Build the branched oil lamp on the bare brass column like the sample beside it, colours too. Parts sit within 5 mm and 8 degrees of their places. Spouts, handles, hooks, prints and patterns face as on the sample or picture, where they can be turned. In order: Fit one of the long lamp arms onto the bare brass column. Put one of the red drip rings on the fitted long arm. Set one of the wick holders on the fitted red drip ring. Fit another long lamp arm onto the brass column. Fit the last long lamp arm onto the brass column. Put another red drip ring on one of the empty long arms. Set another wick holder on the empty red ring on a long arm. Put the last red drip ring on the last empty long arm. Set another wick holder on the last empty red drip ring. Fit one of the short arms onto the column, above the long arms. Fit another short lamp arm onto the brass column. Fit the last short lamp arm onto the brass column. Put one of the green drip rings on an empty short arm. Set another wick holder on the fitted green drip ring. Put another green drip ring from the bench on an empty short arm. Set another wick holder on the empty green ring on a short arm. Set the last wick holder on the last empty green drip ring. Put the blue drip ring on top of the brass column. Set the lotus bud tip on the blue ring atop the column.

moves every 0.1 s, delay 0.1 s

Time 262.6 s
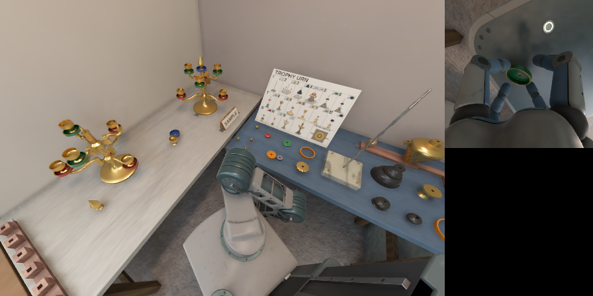C551 R530775312499600499445499416053t500464657i549500658m500536658r459500657e569651299 E467551

R500476500t500507501r496500500e500475500
R500477500t500508501e500476500
R500476500t500508500e500476500
R500477500t500506498e500476500
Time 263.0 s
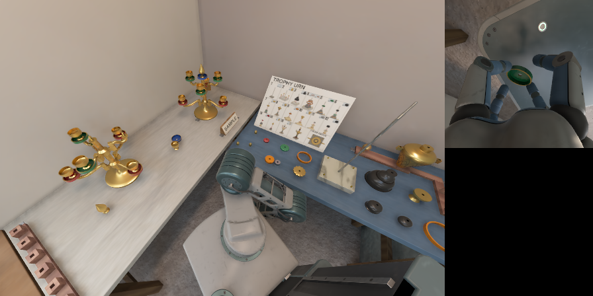C551 R529775312499600499445499416051t500468659i549500658m500538658r453500657e569650299 E467551

R500479500t500503497e499478500
R500478500e499477500
R500476500e500476499
R500476500e500476499
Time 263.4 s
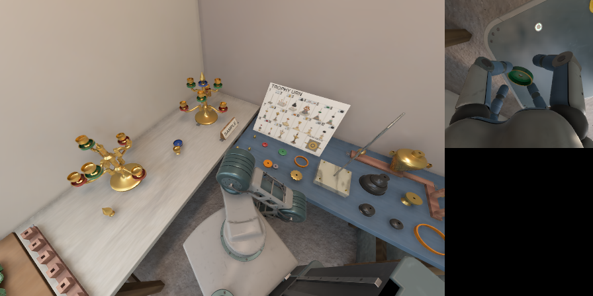C551 R529775312499600499445499416051t500470657i549500658m500540659r453500657e569650299 E467551

R500477500e499477500
R500478500e499477500
R500478500e499477500
R500479500e499478500
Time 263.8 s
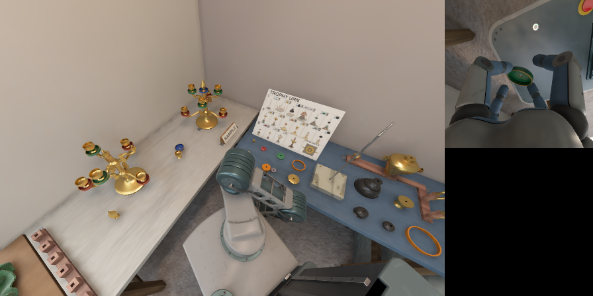C551 R529775312499600499445499416051t500470657i549500658m500540659r453500657e569650299 E467551

R500483500e497481501
R500489500e499488501
Re500496500
hold
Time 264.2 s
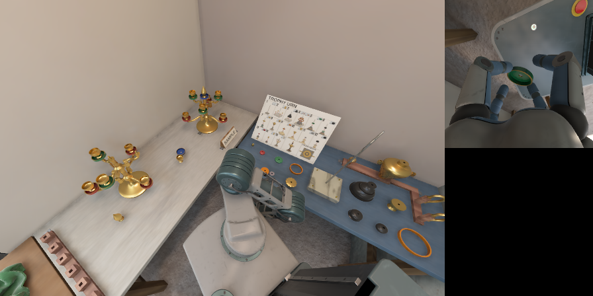C551 R530777312499600499445499416051t500470657i549500658m500540659r453500657e568652300 E467551

hold
R501499500
R503498500
R507496498
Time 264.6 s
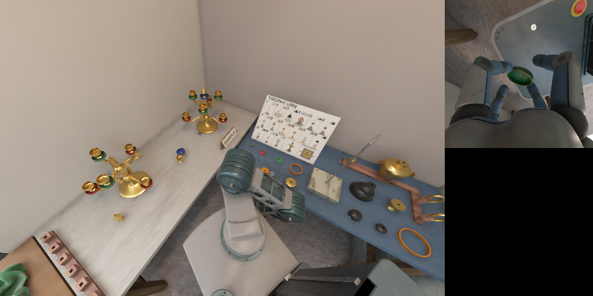C551 R530777312499600499445499416051t500470657i549500658m500540659r453500657e568652299 E467551

R513495496
R519493494e507485498
R524490492e509480498
R529487491e512476497
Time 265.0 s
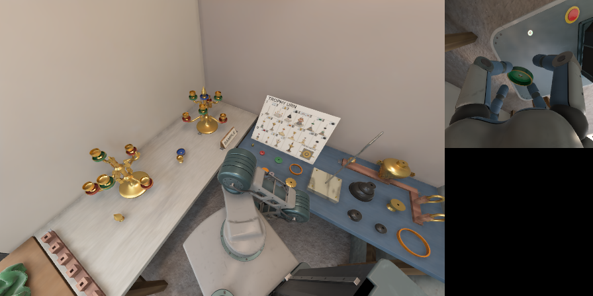C551 R536775310499600499445499416051t500470657i549500658m500540659r453500657e571649299 E467551

R532483490e514473496
R536479488e513469496
R539476487e513465496
R541472487e511461495
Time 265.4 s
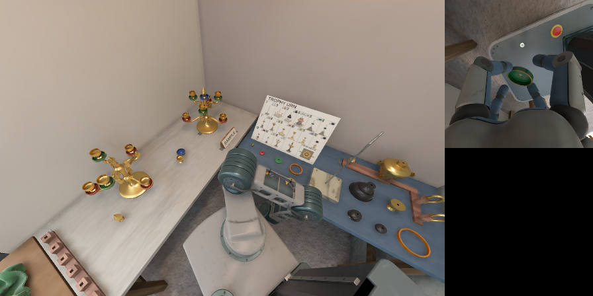C551 R550767305499600499445499416051t500470657i549500658m500540659r453500657e576637297 E467551

R542468487e509457496
R541464486e508455498
R540460486e505452497
R539455487e500449498
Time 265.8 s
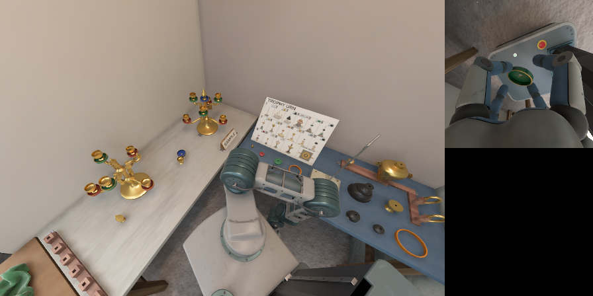C551 R568756299499600499445499417051t500470657i549500658m500540659r453500657e581622296 E467551

R537451488
R533447489
R529445490501500500500
R524445492
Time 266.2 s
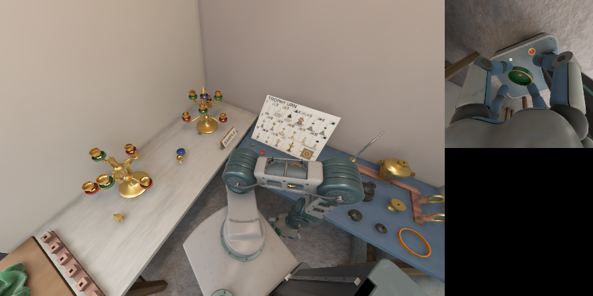C551 R583731294500600499445499417051t500470657i549500658m500540659r453500657e579596297 E467551

R520444493
R516444494
R511445496
R507447497500499500500
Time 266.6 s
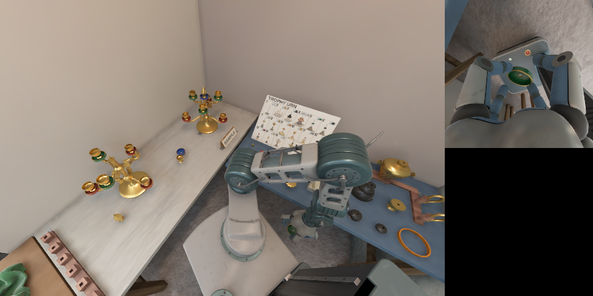C551 R591707291500600500445500417051t500470657i549500658m500540659r453500657e571576300 E467551

R502450499
R499453500e471471513
R497457502e473476513
R495461502e471480513
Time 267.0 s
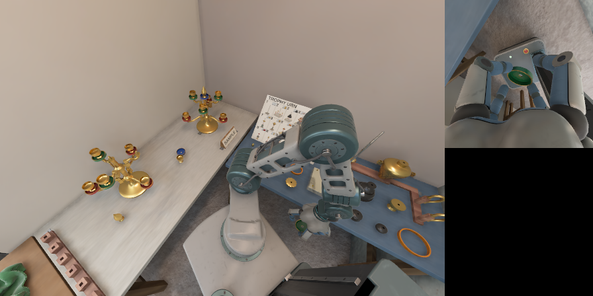C551 R592685291501600500446500416051t500470657i549500658m500540659r453500657e557561305 E467551

R492464503e471484513
R491468503e472488512
R492473503e475491510
R492477503e479493509
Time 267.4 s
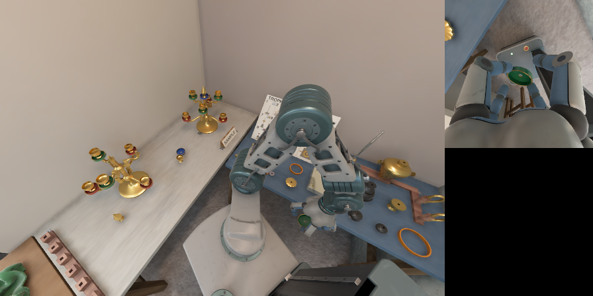C551 R589670292500600500446500416051t500470657i549500658m500540659r453500657e544553311 E467551

R492481503
R494485503
R494489503
R496492502
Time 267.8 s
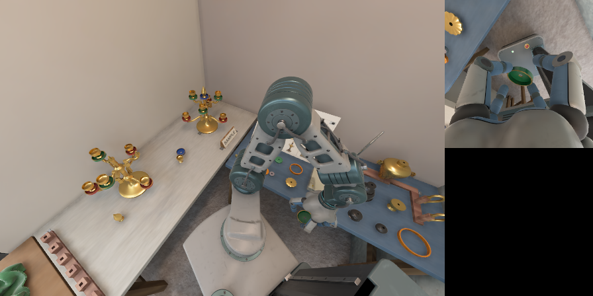C551 R586663294500600500446500416051t500470657i549500658m500540659r453500657e535551315 E467551

R498495501
R499498500500499500500
hold
hold
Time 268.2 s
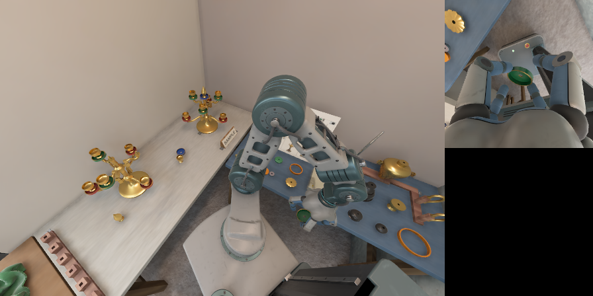C551 R585661294500600500446500416051t500470657i549500658m500540659r453500657e533551316 E467551

hold
hold
R501500505500497500500
R502501515500491500500
R501501527500484500500
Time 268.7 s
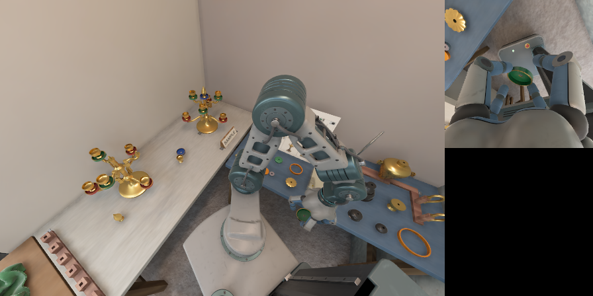C551 R585661296500600500449500414051t500470657i549500658m500540659r453500657e533551316 E467551

R500501539500477500500
R496502550500470500500
R489503561500464500500
R480503570501459500500
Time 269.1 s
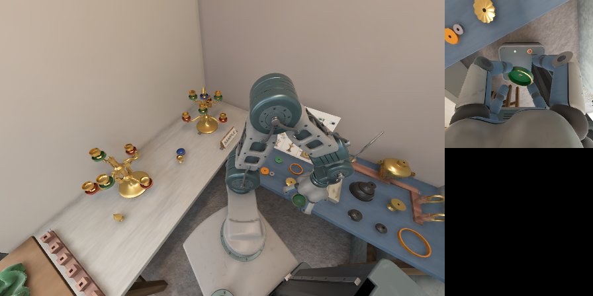C551 R584662314500600499485499401051t500470657i549500658m500540659r453500657e529551318 E467551

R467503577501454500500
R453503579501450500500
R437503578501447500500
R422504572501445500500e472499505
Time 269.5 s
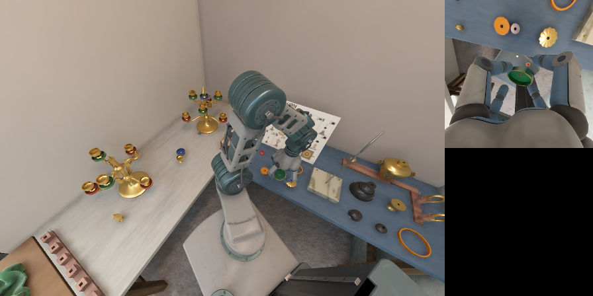C551 R568664347500600499552500415051t500470657i549500658m500540659r453500657e521551322 E467551

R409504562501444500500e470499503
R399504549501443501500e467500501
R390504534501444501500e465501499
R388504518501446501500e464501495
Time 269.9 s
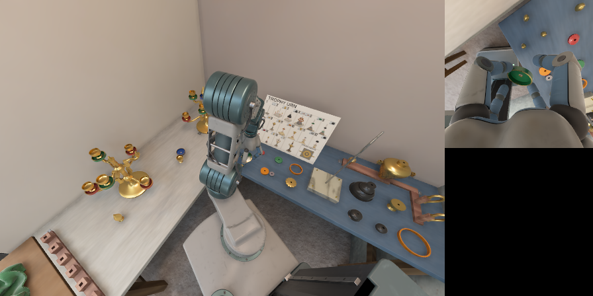C551 R529666372500600499598500482051t500470657i549500658m500540659r453500657e508551324 E467551

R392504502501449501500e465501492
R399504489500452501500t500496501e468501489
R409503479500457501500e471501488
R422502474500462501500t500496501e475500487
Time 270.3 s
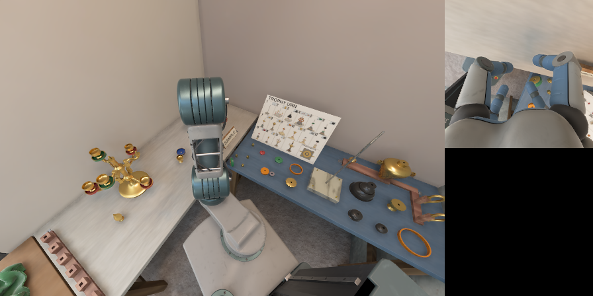C551 R484667372501600499585499553046t500470657i549500658m500535658r453500657e493551321 E467551

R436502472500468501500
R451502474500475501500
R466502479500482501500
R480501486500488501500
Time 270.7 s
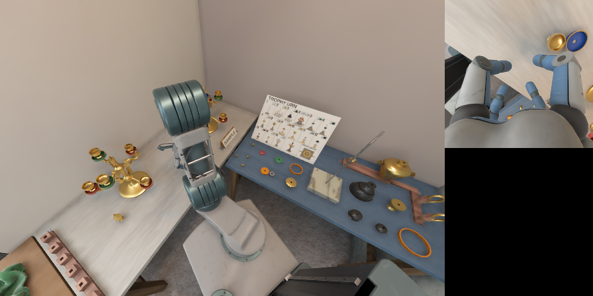C551 R458668361501600500554499584048t500468657i549500658m500535658r453500657e483552316 E467551

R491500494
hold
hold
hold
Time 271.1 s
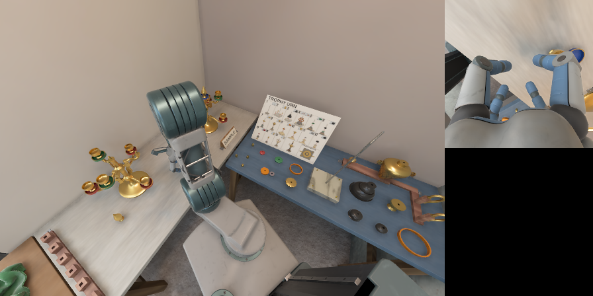C551 R454668358500600500547500588048t500468657i549500658m500535658r453500657e481552314 E467551

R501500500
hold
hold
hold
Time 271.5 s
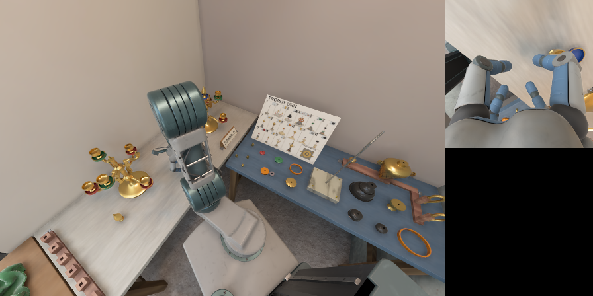C551 R455668358500600500548500588048t500468657i549500658m500535658r453500657e481552314 E467551

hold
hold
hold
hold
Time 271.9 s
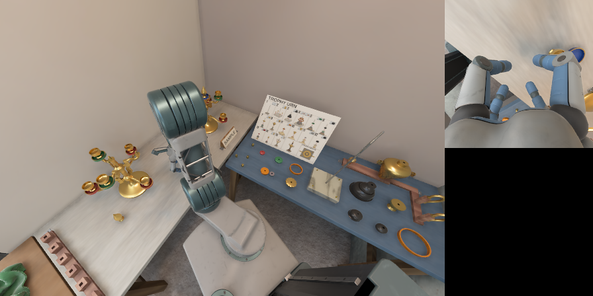C551 R455668358500600500548500588048t500468657i549500658m500535658r453500657e481552314 E467551

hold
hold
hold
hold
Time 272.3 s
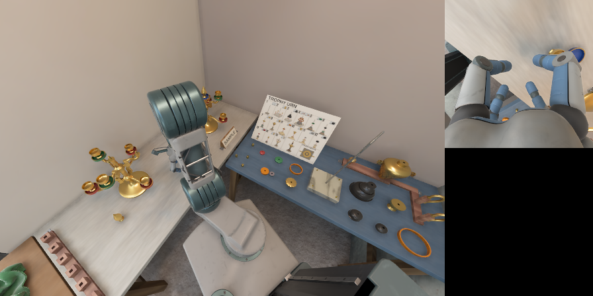C551 R455668358500600500548500588048t500468657i549500658m500535658r453500657e481552314 E467551

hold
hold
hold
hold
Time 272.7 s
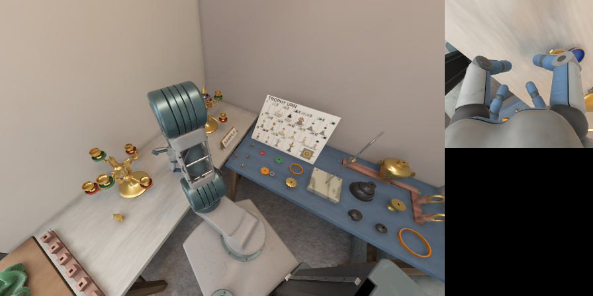C551 R455668358500600500548500588048t500468657i549500658m500535658r453500657e481552314 E467551

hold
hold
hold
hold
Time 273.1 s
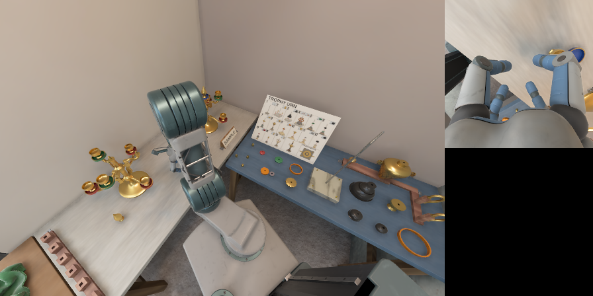C551 R455668358500600500548500588048t500468657i549500658m500535658r453500657e481552314 E467551

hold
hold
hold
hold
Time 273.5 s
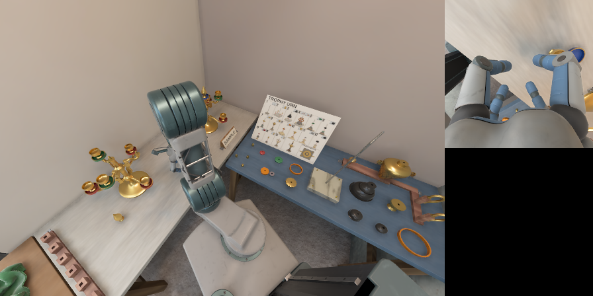C551 R455668358500600500548500588048t500468657i549500658m500535658r453500657e481552314 E467551

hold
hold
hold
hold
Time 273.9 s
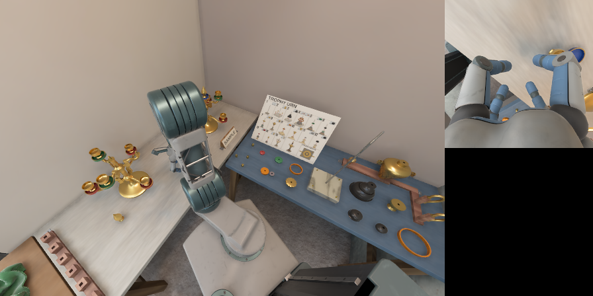C551 R455668358500600500548500588048t500468657i549500658m500535658r453500657e481552314 E467551

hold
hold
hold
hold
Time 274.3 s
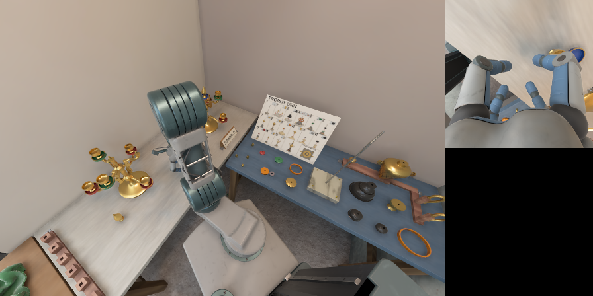C551 R455668358500600500548500588048t500468657i549500658m500535658r453500657e481552314 E467551

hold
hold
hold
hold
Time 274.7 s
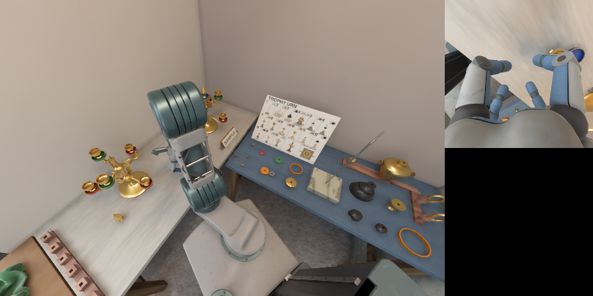C551 R455668358500600500548500588048t500468657i549500658m500535658r453500657e481552314 E467551

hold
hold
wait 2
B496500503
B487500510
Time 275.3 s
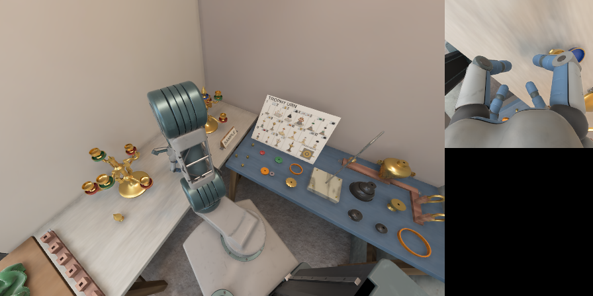C551 R455668358500600500548500588048t500468657i549500658m500535658r453500657e481552314 E467551

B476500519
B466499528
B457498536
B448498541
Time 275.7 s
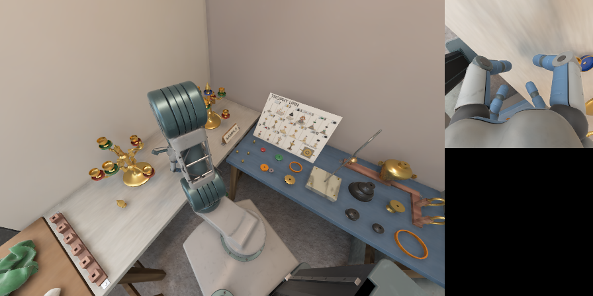C551 R455668358500600500548500588048t500468657i549500658m500535658r453500657e481552317 E467551

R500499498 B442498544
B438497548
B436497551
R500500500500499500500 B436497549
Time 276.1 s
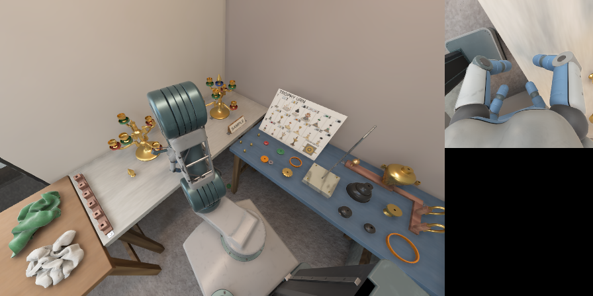C551 R454668358500600500548500588048t500468657i549500658m500535658r453500657e480552318 E467551

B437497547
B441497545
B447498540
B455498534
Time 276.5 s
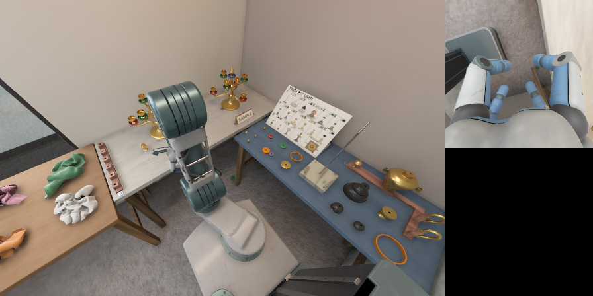C551 R454668358500600500547500588048t500468657i549500658m500535658r453500657e480552318 E467551

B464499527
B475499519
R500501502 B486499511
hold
